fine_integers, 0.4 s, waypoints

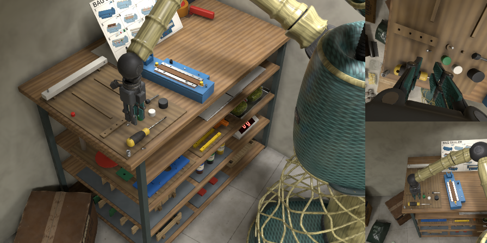R 754 -118 80, 0 0 -100, -64 -77 0, 29. Base. Camera 601 1131 1276, -1 -71 -70, -100 1 0
75409,-11785,8033,29517,-10645,28,2900,0,0,0

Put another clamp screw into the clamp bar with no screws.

75409,-11785,5833,29553,-10691,92,2900,2,2,2
